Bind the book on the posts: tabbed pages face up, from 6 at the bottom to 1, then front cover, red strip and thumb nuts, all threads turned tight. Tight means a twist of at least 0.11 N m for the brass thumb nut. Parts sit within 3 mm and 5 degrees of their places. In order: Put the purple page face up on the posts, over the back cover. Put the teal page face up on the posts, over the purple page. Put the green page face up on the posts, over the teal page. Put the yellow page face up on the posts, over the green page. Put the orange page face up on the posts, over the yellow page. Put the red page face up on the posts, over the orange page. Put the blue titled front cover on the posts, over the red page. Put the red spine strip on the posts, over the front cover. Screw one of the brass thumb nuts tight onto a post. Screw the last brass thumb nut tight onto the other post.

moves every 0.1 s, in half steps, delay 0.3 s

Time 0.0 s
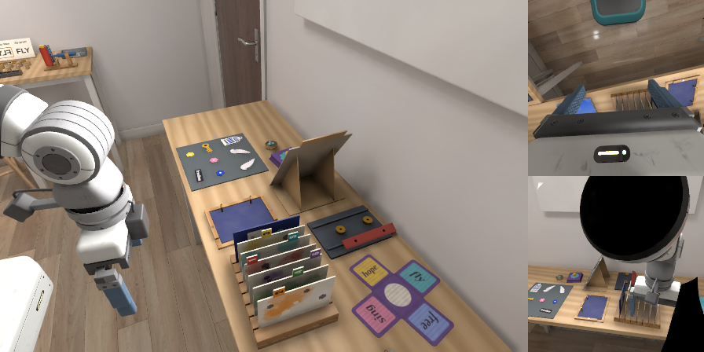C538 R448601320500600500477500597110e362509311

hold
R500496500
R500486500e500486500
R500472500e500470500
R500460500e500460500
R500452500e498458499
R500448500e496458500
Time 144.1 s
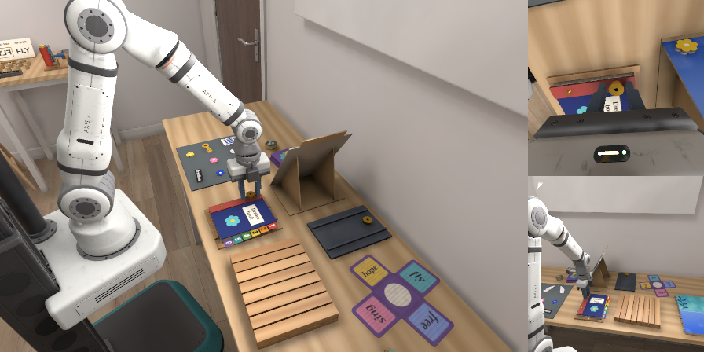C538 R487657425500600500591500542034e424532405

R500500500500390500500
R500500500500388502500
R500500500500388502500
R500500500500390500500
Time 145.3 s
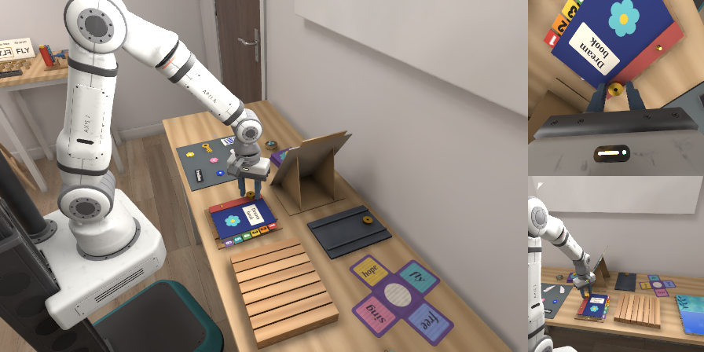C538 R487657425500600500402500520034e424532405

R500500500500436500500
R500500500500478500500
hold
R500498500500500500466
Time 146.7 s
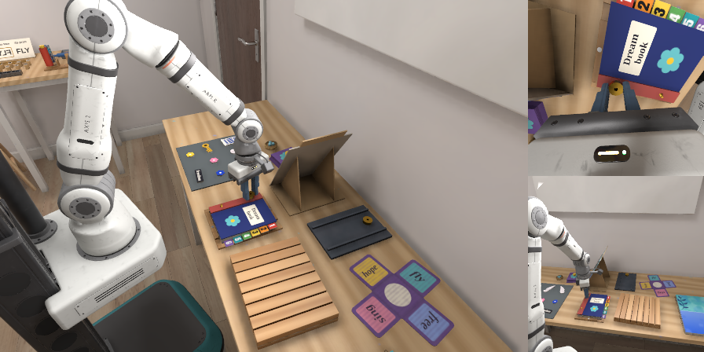C538 R487657425500600500425500434023e424532405

R500500500500604500500
R500500500500604500500
R500500500500604500500
R500500500500604500500
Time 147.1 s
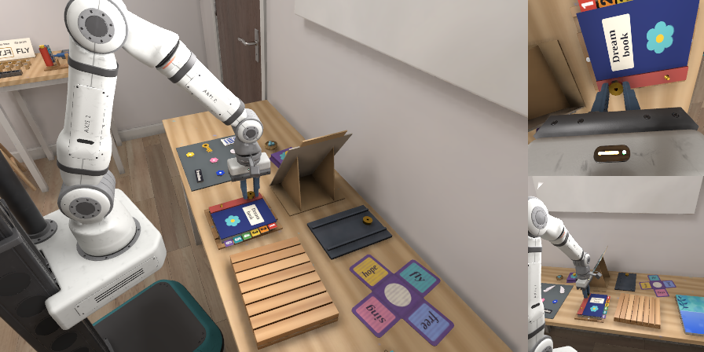C538 R487657425500600500402500479023e424532405

R500500500500604500500
R500500500500604500500
R500500498500604500500
R500500498500604500500
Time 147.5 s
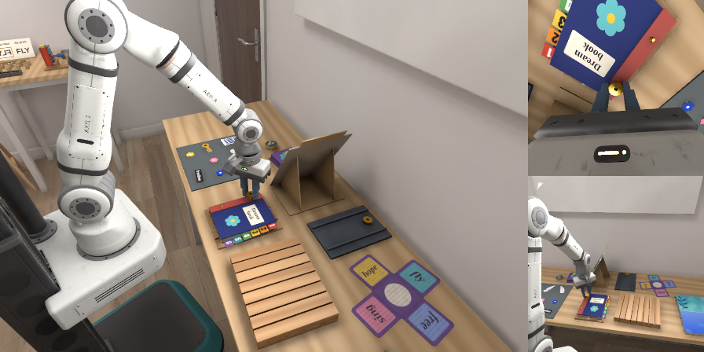C538 R487657425500600500416500554023e424532405

R500500498498606500500
R500500500498606500500
R500500500498604500500
R500500500498604500500
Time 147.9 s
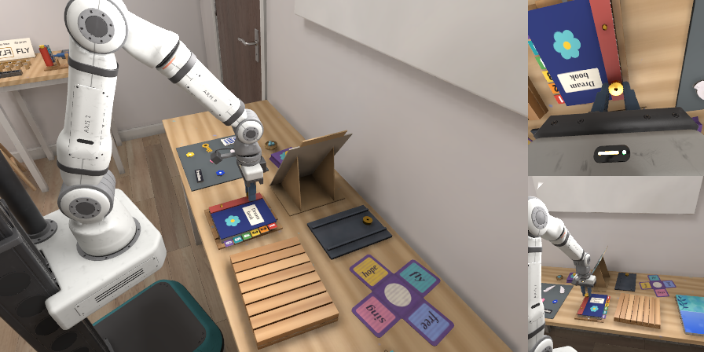C538 R487657425500600501479499598023e424532405

R500500500500604500500
R500500500500604500500
R500500500500604500500
R500500500500604500500
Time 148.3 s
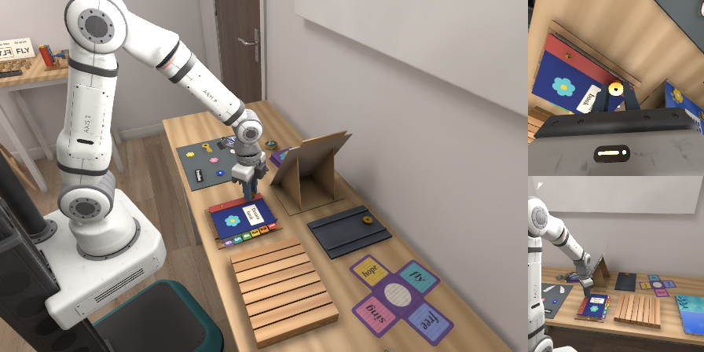C538 R487657425500600500555500584023e424532405

R500500500500604500500
R500502500498604500500
R500502500498604500500
R500502500500606500500
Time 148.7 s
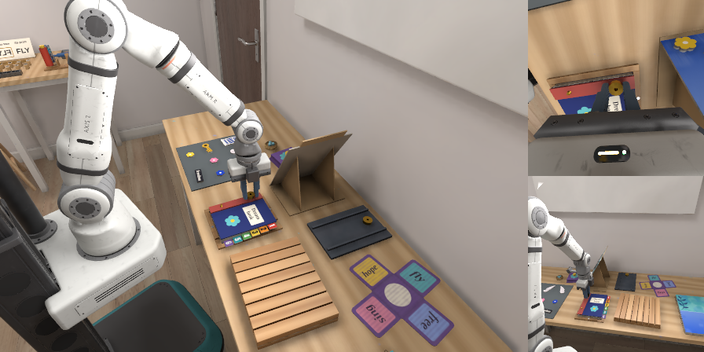C538 R487657425500600501598500521023e424532405

R500502500500598500500
R500502500500560500500
R500500500500522500500
hold
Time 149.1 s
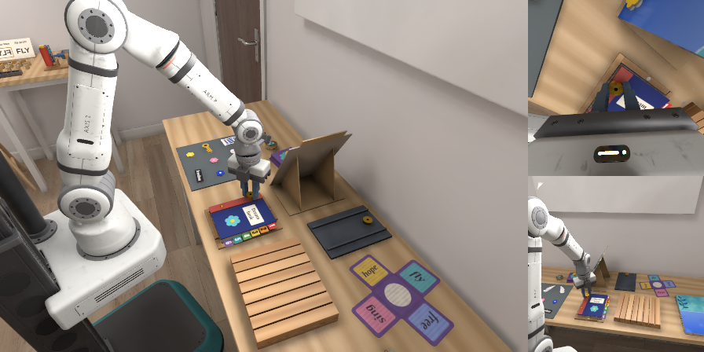C538 R487657425500600500584500445023e424532405

hold
R500500500500498500511
R500500500500496500500
R500500500500488500500
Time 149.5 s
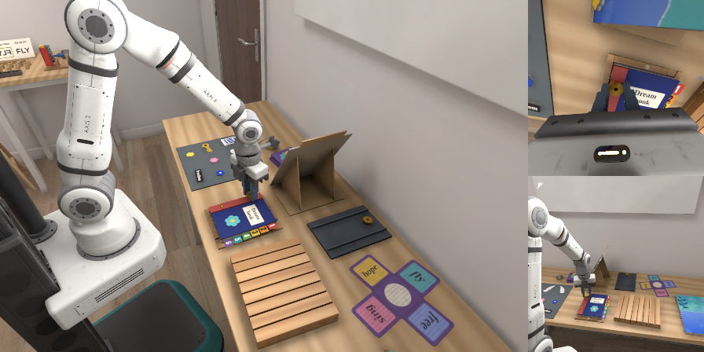C538 R487657425500600500566500425023e424532405

R500500500500472500500
R500500500500438500500
R500500500500406500500
R500500500500392500500
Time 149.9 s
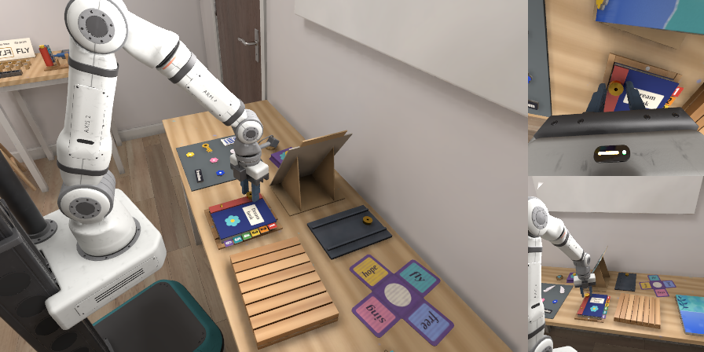C538 R487657425500600500571500429034e424532405

R500500500500388500500
R500500500500388500500
R500500500500390500500
R500500500500390500500
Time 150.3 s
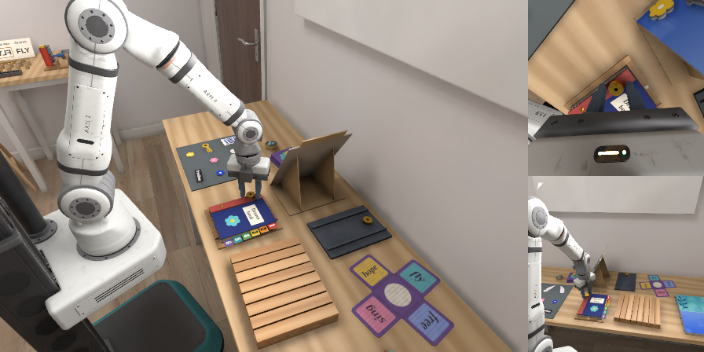C538 R487657425500600500600500491034e424532405

R500500500500388502500
R500500500500388502500
R500500500500390500500
R500498500500390500500
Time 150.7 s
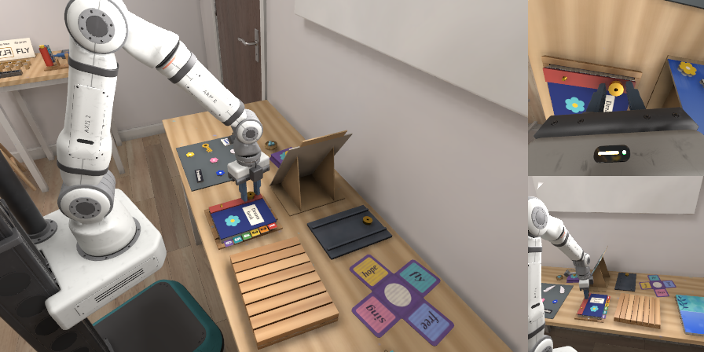C538 R487657425500600500573500568034e424532405

R500498500500388500500
R500500500500388500500
R498500498500388500500
R500500500500390502500
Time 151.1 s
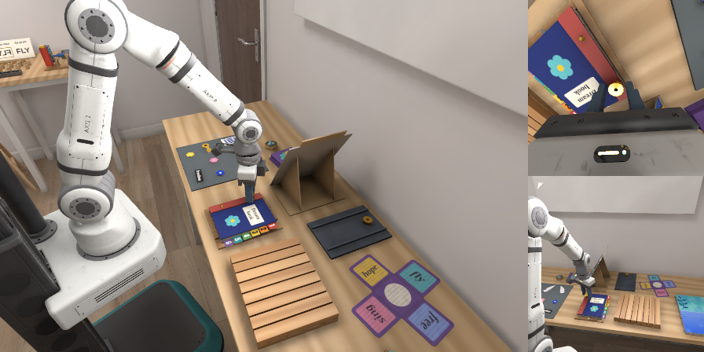C538 R487657425500600500499500600034e424532405

R500500500500390502500
R500500500500388500500
R500500500500388500500
R500500500500390500500
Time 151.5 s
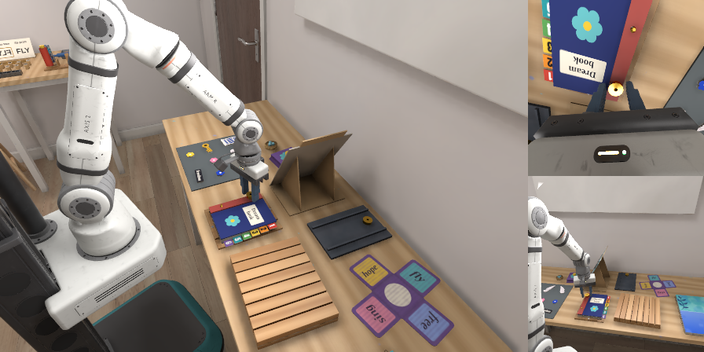C538 R487657425500600500425500566034e424532405

R500500500500390500500
R500498500500388500500
R500500500500396500500
R500500500500436500500
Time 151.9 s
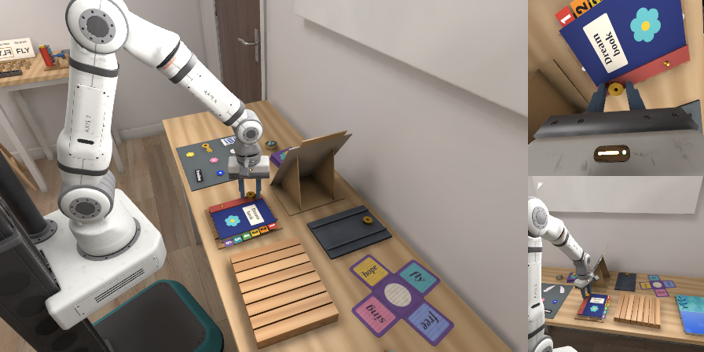C538 R487657425500600500401500489034e424533405

R500500500500478500500
R500500500500496500500
R500500500500500500466
hold
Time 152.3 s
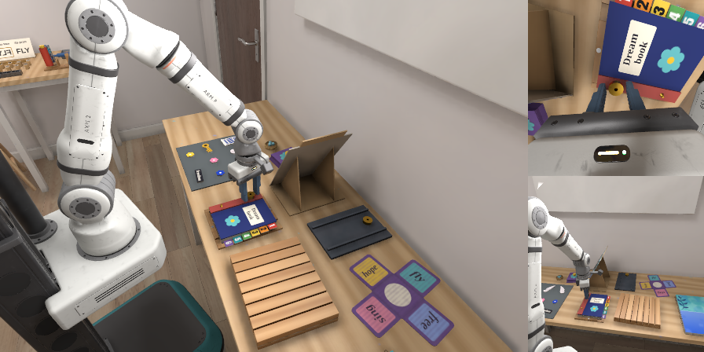C538 R487657425500600500425500434034e424532405

hold
hold
hold
hold
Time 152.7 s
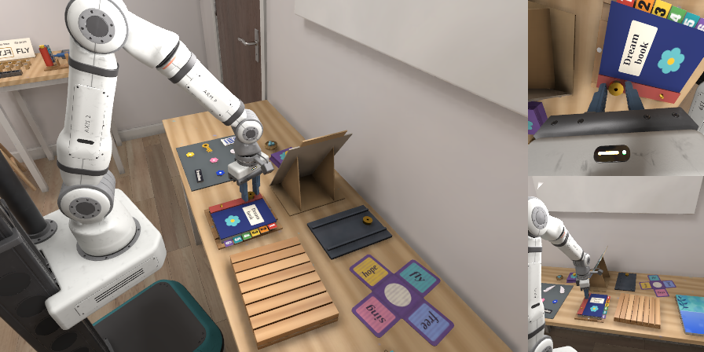C538 R487657425500600500425500434027e424532405

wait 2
R500500500500544500500
R500500500500588500500
R500500500500602500500
R500500500500604500500
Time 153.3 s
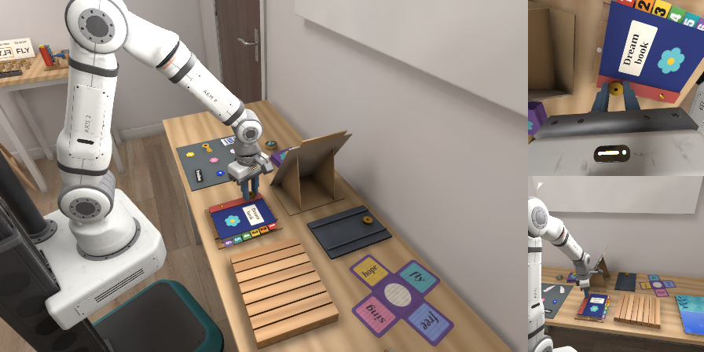C538 R487657425500600500422500437023e424532405

R500500500500604500500
R502500498500604500500
R502500498500604500500
R500500500500604500500
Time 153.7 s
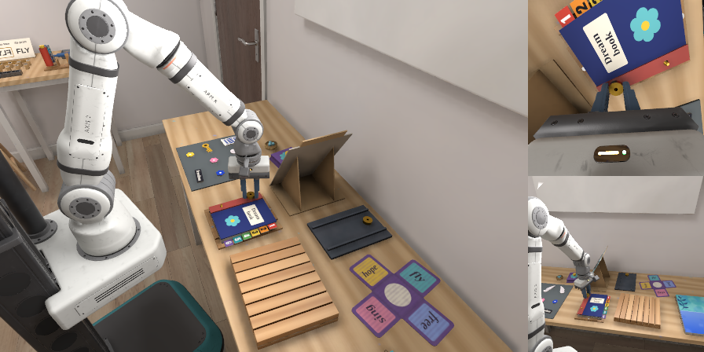C538 R487657425500600500400500509023e424533405

R500500500500604500500
R500500498500604500500
R500500498500604500500
R500500498498604500500
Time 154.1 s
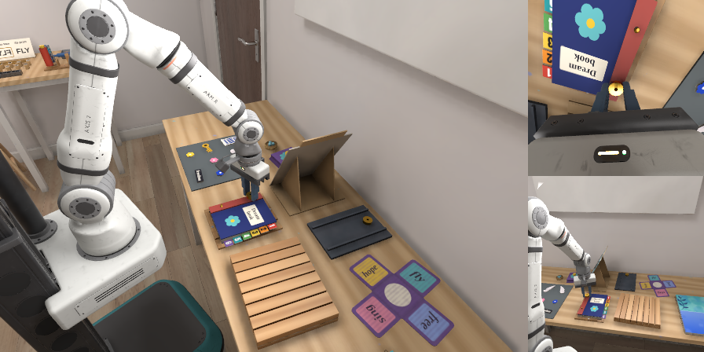C538 R487657425500600500436500577023e424533405

R500500498498606500500
R500500498498606500500
R500500498498604500500
R500500498498604500500
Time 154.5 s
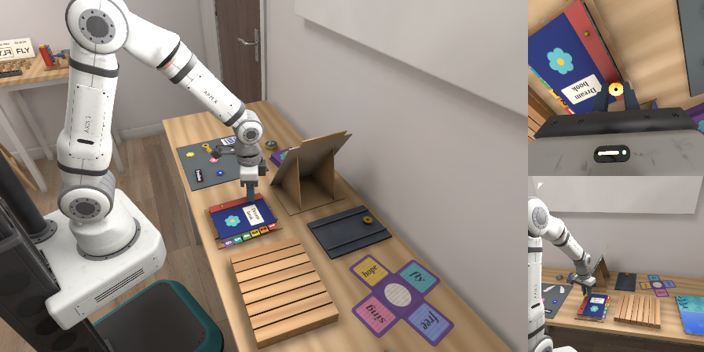C538 R487657425500600501509499600023e424533405

R500500498498604500500
R500500498498604500500
R500500498498604500500
R500500498498604500500
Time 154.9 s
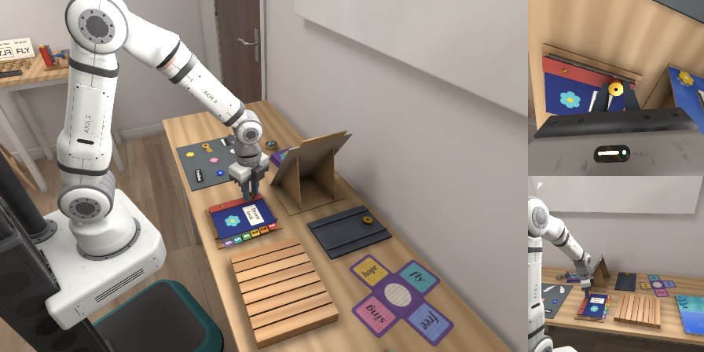C538 R487657424500600501577500564023e424533405

R500500498500604500500
R498500498500604500500
R500500500500604500500
R500500500500598500500
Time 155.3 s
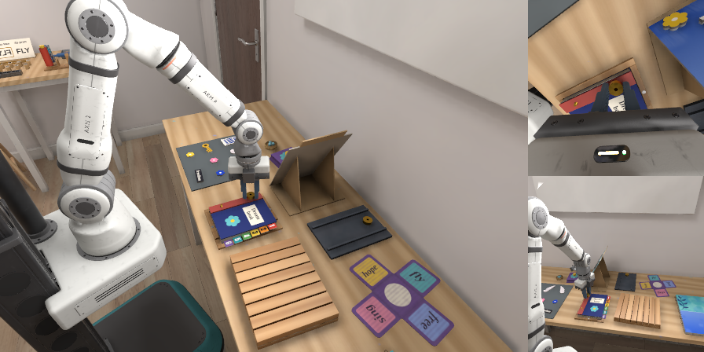C538 R487657424500600500600500491023e424533405

R500500500500560500500
R500500500500522500500
hold
hold
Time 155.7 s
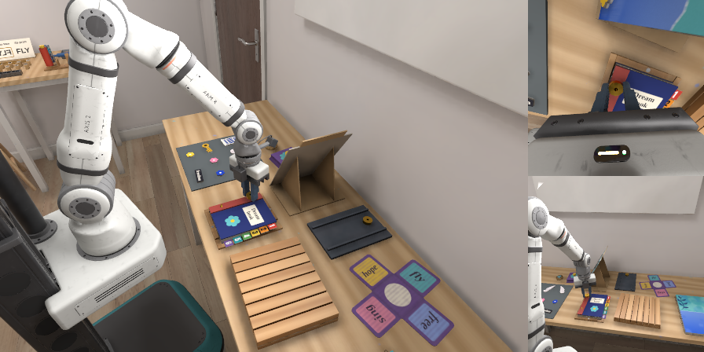C538 R487657424500600500569500427023e424532405

R500500500500498500511
R500500500500496500500
R500500500500486500500
R500500500500472500500
R500500500500438500500
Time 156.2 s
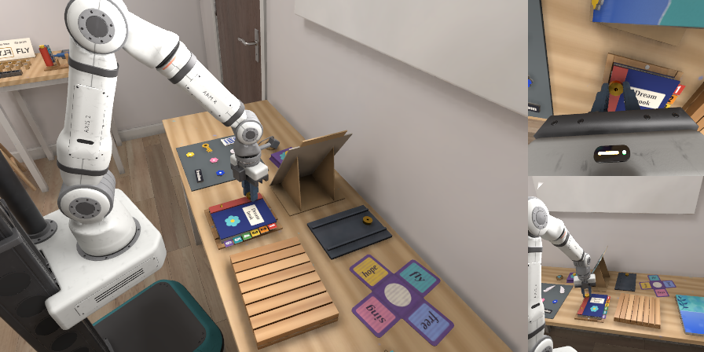C538 R487657424500600500566500425023e424532405

R500500500500406500500
R500500500500392500500
R500500500500390500500
R500500500500388500500
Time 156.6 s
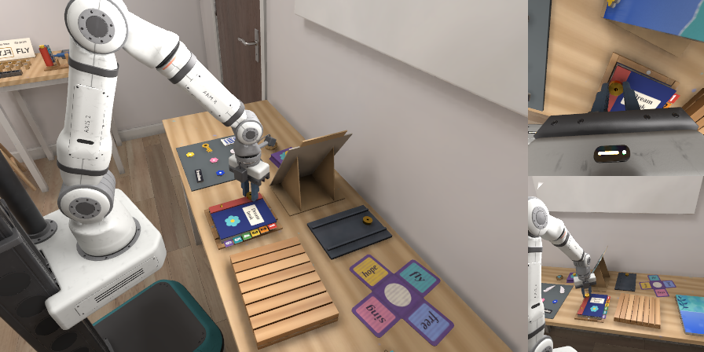C538 R487657424500600500583500444023e424532405

R500500500500388500500
R498500500500390500500
R498498500500390500500
R500498500500388500500
